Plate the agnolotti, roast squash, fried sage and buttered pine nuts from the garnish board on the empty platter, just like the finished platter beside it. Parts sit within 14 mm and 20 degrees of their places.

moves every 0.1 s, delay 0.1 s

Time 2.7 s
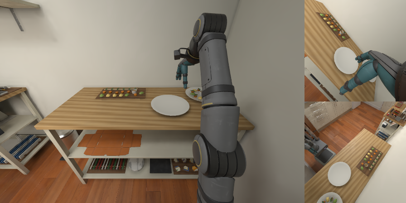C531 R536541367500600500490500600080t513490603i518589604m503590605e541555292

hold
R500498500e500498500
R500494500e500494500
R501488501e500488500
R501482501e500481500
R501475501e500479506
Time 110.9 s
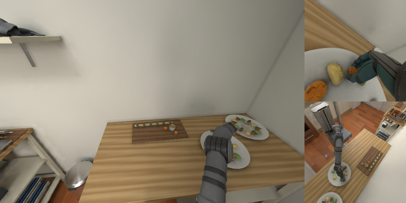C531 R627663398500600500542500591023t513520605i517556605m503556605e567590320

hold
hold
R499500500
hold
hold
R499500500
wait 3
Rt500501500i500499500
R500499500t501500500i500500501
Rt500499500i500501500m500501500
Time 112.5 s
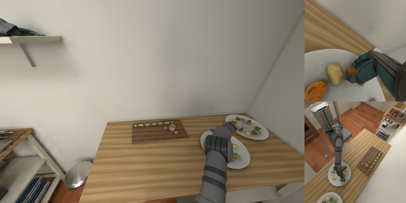C531 R626662398500600500542500591028t513518605i517558605m503558605e567589320

R460467510t500489499i500513500m500512500
R441475514t500491500m500510500
R429485517m500506500
R423494518t500498500
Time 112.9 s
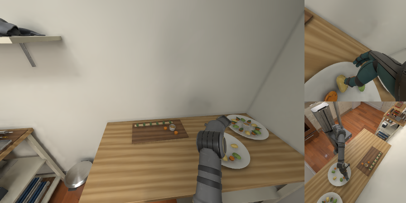C531 R613652401500600501542500591049t513508605i517570605m503570605e558582319

R421498519499499500500
R421499519
R421500519
R421500518
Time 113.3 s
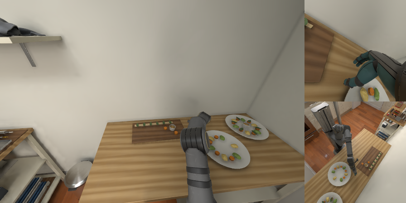C531 R586651407500600500542500591051t513507604i517571605m503571605e542578319

R421500518
R422500518e454514499
R422500519e456519499
R424502518
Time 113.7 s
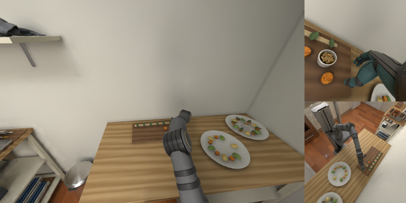C531 R560651413500600500542500591051t513507604i517571605m503571605e527580319

R429504517
R442508514
R455510510
R472510507500499500500
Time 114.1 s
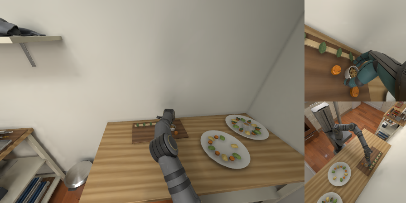C531 R537653419500600500542500591051t513507604i517571605m503571605e515587319

R485508504
R494505502
hold
hold
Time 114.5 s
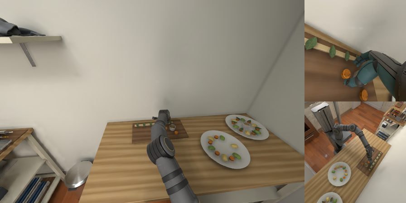C531 R531656420500600500541500591051t513507604i517571605m503571605e513591319

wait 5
R502499500
hold
hold
hold
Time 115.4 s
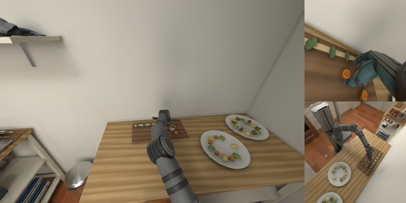C531 R531656420500600500541500591051t513507604i517571605m503571605e513591319

hold
R500508499t500506500i500494500m500495500
R500515499t500512500i500488500m500489500
R500520499t500512500i500487500m500488500
R500518500t500511500i500488500m500488500
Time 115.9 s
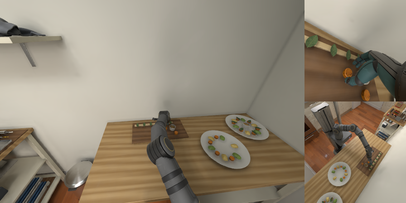C531 R531659420500600500541500591037t513514605i517564605m503564605e513592320

R501514499t500501500i500499500m500499500
R501509500501501500500t500502500i500499500m500499500
Rt500499500m500499500
Rt500503500i500497500
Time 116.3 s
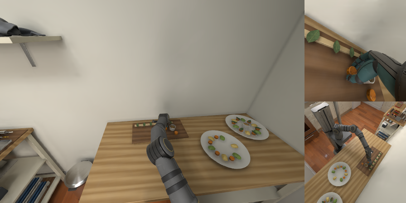C531 R531663420500600500541500591027t513519605i518558605m503559605e512594320

R501500500500500500500
Rt500502500i500499500
Rt500504499i500499500
hold
Rt500504499i500498499m500498499
R500499500i500497499
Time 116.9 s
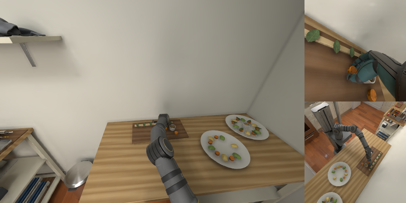C531 R531663420500600500541500591023t513521604i518557605m503557605e512594320

R500498500m500498500
R500494500i500498500
R502484499
R507474498
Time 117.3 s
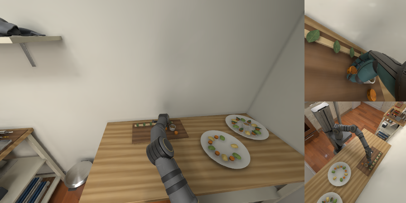C531 R531663420500600500541500591023t513521604i518557605m503557605e512594320

R525468493500501500500
R547470488500502500500
R566479482500504500500e521473496
R577488479500505500500e526476498
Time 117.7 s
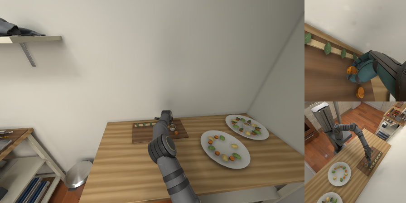C531 R538654418500600500542500591022t513521604i518557605m503556606e515588319

R581495477499506500500e530481500
R583498477499506500500e535484502
R583500477500506500500e538488503
R583500477500507500500
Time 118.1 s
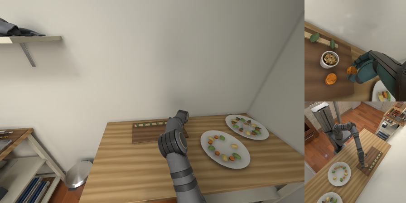C531 R564651411500600500548500588022t513521604i518557605m503556606e524580318

R582500477500507500500
R582500477500507500500
R582499477500506500500
R582499477500506500500
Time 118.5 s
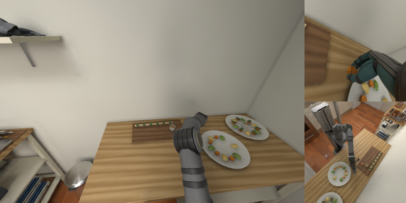C531 R592651404500600500554500584022t513521604i518557605m503556606e538578319

R582499477500506500500
R582500477500506499500
R582504477500506499500
R579508478501506500500
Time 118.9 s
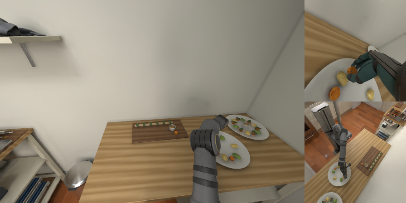C531 R619651396500600500560500580022t513521604i518557605m503556606e554581320

R566518482
R548526486
R527528492
R513524497
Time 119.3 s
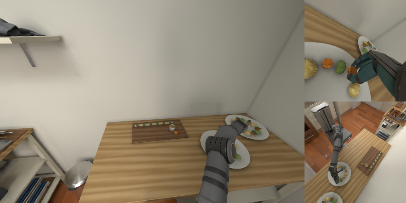C531 R642656390499600500564500577022t513521604i518557605m503556606e570591319

R504517499500500499500
R501511500e499508504
R499506500e497504504
hold
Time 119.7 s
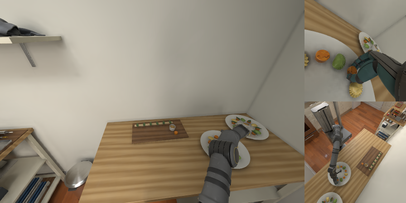C531 R646663389500600500564500577022t513521604i518557605m503556606e573595319

hold
hold
hold
hold
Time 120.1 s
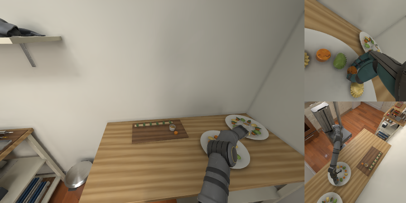C531 R646664389500600500564500577022t513521604i518557605m503556606e572596320

hold
R499500501
hold
hold
R499500500
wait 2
R500499500t500502500
Rt500501500i500499500m500499500
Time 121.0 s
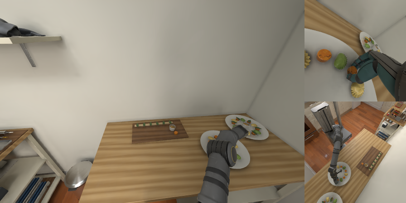C531 R645664389500600500564500577022t513521604i518557605m503556606e572596320

Rt500499500i500501500m500501500
R500497500t500499500i500502500m500502500
R499488500t500498500i500503500m500503500
R496477501500501500500t500497500i500503500m500503500
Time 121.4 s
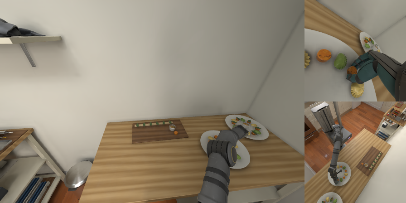C531 R645664389500600500564500577025t513520605i518557605m503557606e572596320

R480468504500502500500t500494500i500506500m500507500
R461467508500505500500t500489500i500510500m500511500
R441475512500508500500t500489500i500511500m500511500
R429485514499511500500
